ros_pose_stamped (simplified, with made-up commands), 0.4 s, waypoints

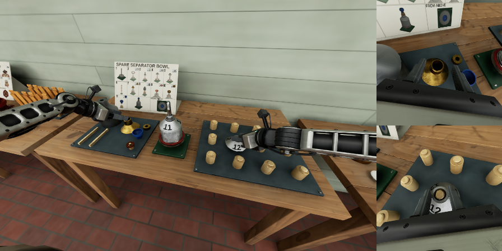R 560 -102 57, 61 45 -65, 59 -81 0, 38. L 544 458 91, 67 -35 -65, -46 -89 1, 60. Camera 123 20 444, 75 18 -63, 23 -97 0
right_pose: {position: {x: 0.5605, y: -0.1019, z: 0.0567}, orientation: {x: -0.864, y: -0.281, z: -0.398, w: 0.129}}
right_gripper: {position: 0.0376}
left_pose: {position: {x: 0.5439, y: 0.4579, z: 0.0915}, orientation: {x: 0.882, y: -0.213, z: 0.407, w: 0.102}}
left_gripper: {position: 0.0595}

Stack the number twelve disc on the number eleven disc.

right_pose: {position: {x: 0.5604, y: -0.1019, z: 0.0746}, orientation: {x: -0.862, y: -0.281, z: -0.401, w: 0.129}}
right_gripper: {position: 0.0276}
left_pose: {position: {x: 0.5438, y: 0.4577, z: 0.0916}, orientation: {x: 0.882, y: -0.213, z: 0.407, w: 0.102}}
